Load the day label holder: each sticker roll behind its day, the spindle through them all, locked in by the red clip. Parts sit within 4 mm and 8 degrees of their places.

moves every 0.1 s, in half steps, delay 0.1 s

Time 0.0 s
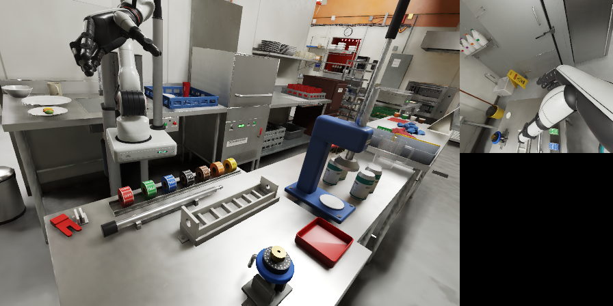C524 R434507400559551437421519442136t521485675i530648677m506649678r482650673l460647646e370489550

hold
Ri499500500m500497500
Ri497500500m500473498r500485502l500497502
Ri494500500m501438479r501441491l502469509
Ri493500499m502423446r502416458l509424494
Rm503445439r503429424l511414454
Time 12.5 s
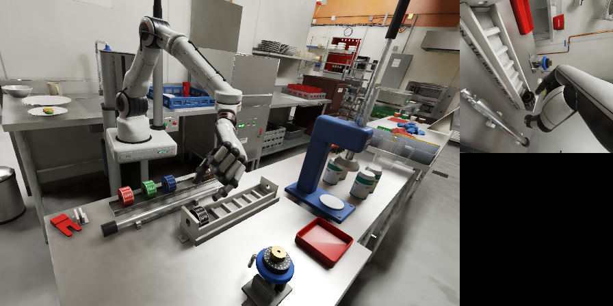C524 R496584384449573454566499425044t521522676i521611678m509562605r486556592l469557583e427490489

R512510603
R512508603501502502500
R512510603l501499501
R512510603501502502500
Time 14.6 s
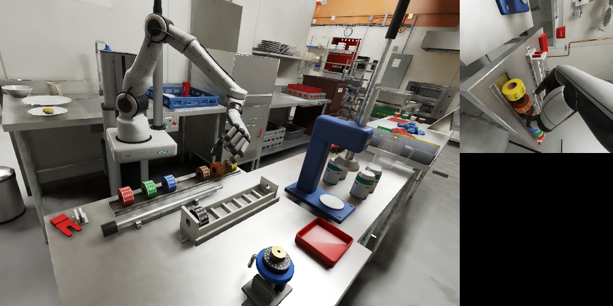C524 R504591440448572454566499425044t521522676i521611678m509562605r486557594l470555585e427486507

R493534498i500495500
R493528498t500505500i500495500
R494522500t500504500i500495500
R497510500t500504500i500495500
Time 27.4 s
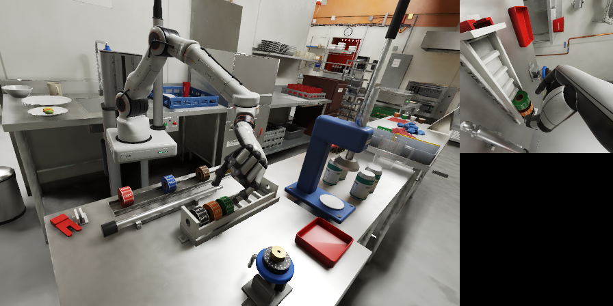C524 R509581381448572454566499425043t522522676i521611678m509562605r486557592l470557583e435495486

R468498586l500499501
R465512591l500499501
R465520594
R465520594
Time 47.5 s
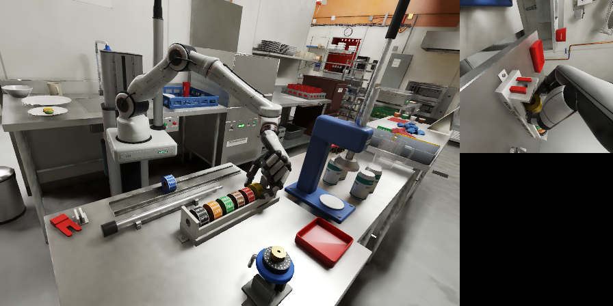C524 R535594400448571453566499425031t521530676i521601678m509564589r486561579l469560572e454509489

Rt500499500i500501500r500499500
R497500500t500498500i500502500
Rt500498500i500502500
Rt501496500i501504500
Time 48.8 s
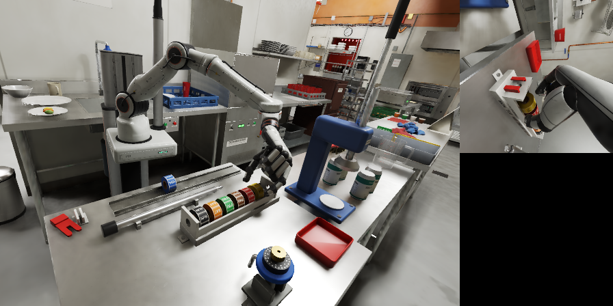C524 R535588400448571453566499425044t521522676i521611678m509562598r486558587l469557578e452507489

R420474508505500496500r500500503l501500503
R402496508506500495500r500500503
R399506511506502495500r500500503
R394512512506502495500r500500503
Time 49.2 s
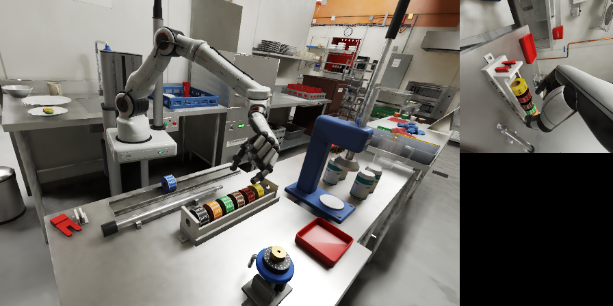C524 R517581401451574455566499425044t521522676i521611678m509562605r486558591l470556584e434492494

R397512512505500496500
R396512511505502496500
R399510511507502496500
R396512511507502496500
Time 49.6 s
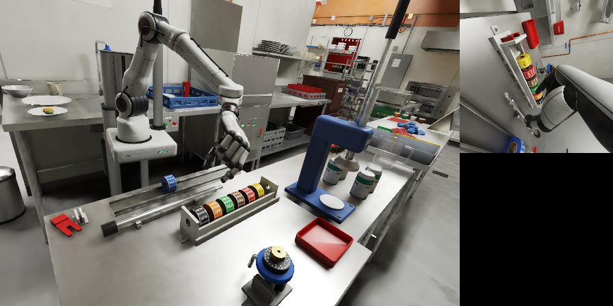C524 R498584403454577457566498425044t521522676i521611678m509562605r486558593l470556584e422485497

R399510511506502495500
R401512511506502498500
R408510510506502498500
R433508508
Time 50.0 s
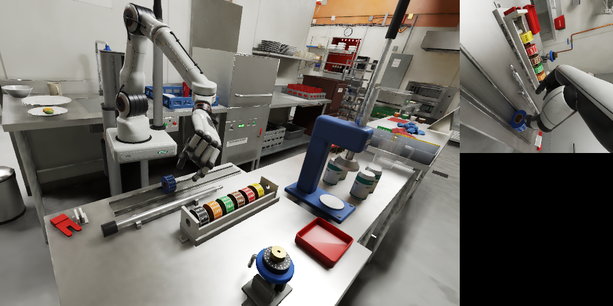C524 R476587406456581460566499425044t521522676i521611678m509562605r486558593l470556584e406480504

R457504505502502499500
R480502501503502500500
hold
hold
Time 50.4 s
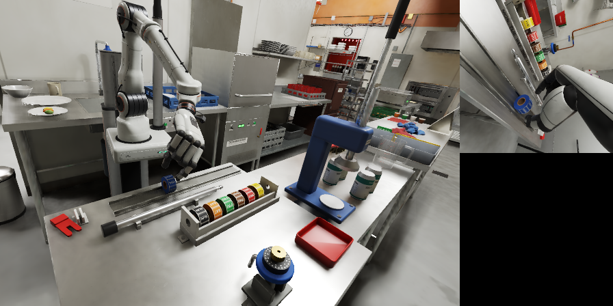C524 R465589407457582463566500425044t521522676i521611678m509562605r486558593l470556584e399479507

R498498501
hold
hold
hold
R496508498
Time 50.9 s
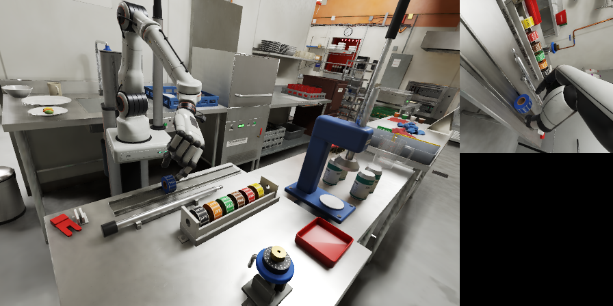C524 R465589407457582463565500424044t521522676i521611678m509562605r486558593l470556584e399479507

R493520495t500504500i500497500
R492532497t500506500i500495500
R493536498i500495500
R496530498t500505500i500495500
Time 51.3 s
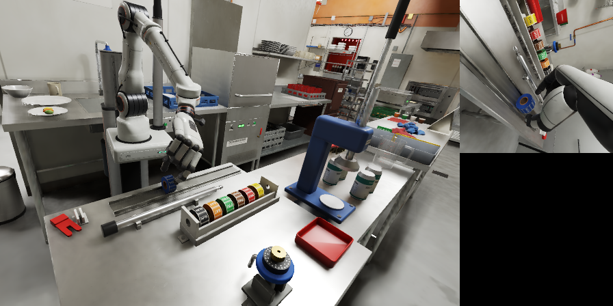C524 R464594406457582463565501424038t521526677i521608678m509562605r486558593l470556584e402480505

R497520500t500504500i500495500
R498510501t500504500i500495500
R498502501t500504500i500495500
Rt500504500i500500499
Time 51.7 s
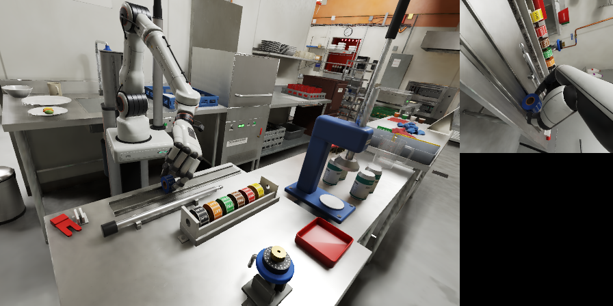C524 R464598406457582463565500424032t521530677i521604678m509562605r486558593l470556584e403480504

Rt500502500i500496500
Rt501507499i501490499m500500498r500500498l500500498
R497496500t502512498i502484498m500500495r500500496l501500496
R497484500t502514497i502484496
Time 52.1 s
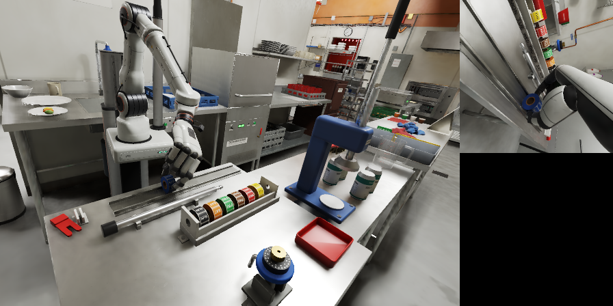C524 R464598406457582463565500424030t521532677i521603678m509562604r486558592l470556583e403480504

R500468500t501516497i502483496m500500495r500500496l501501496
R510444502m500500496r499500496l501501496
R522430505i501485497m500500496r499500496
R550442509500500500500m500500496r500501496l500501497
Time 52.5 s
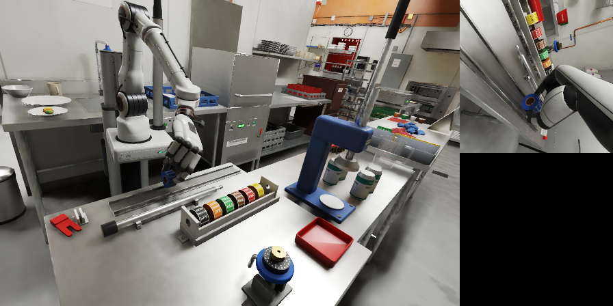C524 R466590406457582462566500425029t522531677i522601678m509562597r486557586l470557578e399479507

R580466513m500500496r500501496l500501497
R595488516500500500500m500500496r500501496l500501497
R598498516m500500496l500501497
R598500516m500501497r499502498
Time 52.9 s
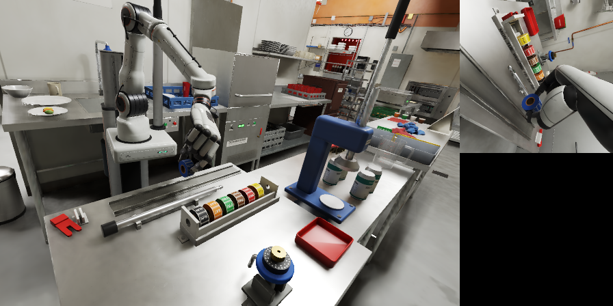C524 R480583409457582463566500424029t522531677i521601678m509562593r486558582l470558575e406480504

R597500517
R598500519
R598498519t500517496m500501499r500502499l500501499
R597498517499498498500
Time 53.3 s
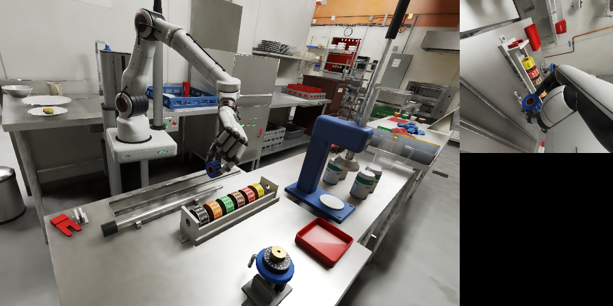C524 R505584413457582463565500424030t522531677i521601678m509563590r486560580l469559573e425486499

R595500516
R597500506
R595500494
R586502474
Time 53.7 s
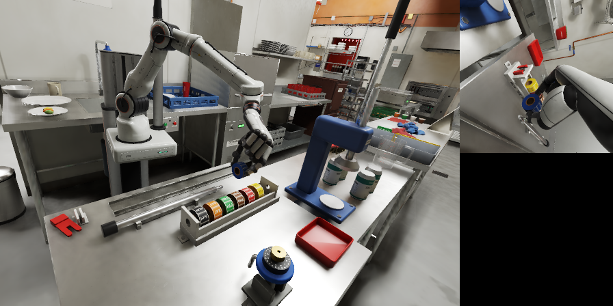C524 R528584416457582463566500425030t521532676i521601678m509564589r486561580l469560572e441496496

R573502459
R547500460499498496500
R525498471
R507496483
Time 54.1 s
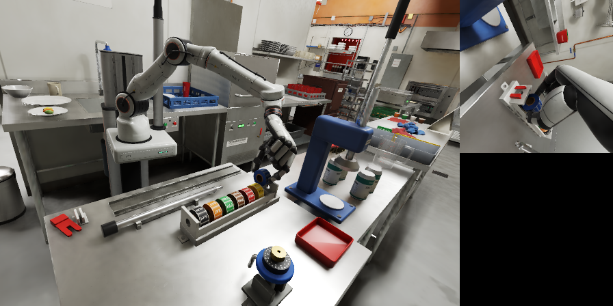C524 R542585409457582463566500425030t521532676i521601678m509564589r486561580l469560572e451506491

R502496493
hold
R497498500
R497498500499500498500
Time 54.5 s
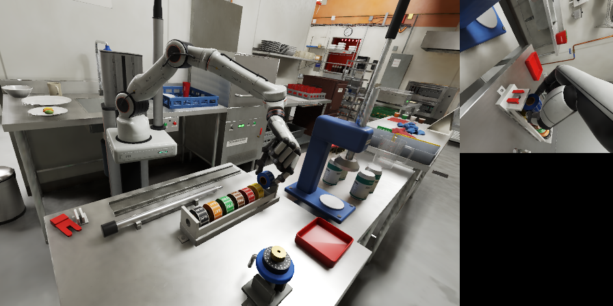C524 R543585407458582462566499425030t521532676i521601678m509564589r486561580l469560572e451506490

hold
hold
hold
R494508500
R492520499
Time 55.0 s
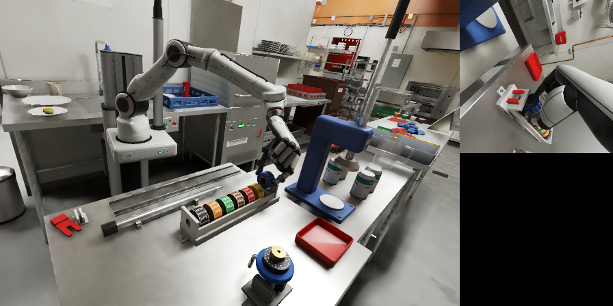C524 R543585407458582462566499425030t521532676i521601678m509564589r486561580l469560572e451506490

R493526498t499516497
R496526498
R496524501
R497520503t500512498i502488498
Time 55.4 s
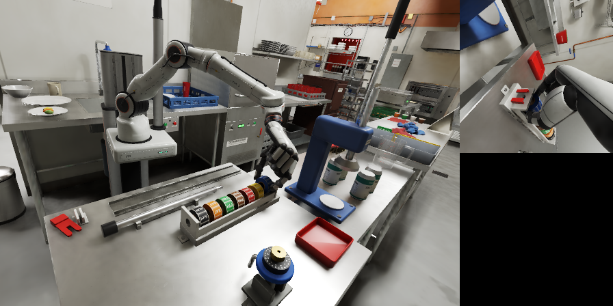C524 R543590406458582462566499425030t520532676i521601678m509564589r486561580l469560572e452507490

Rt501504499i501496499
R497500500t501500500i500501500
Rt500499500
Rt500498500i500502500
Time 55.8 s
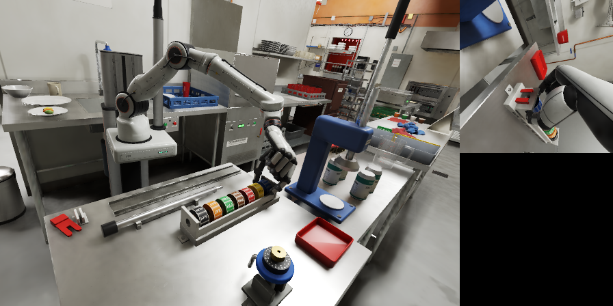C524 R543593407458582462566499425032t521530676i521603678m509564589r486561580l469560572e452507490

Rt500498500i500502500
Rt500495500i500505500m500499502r500499502l500499502
Rt500496500i500504500m500499508r500500505l501496504
Rm500497511r500499506l500498504
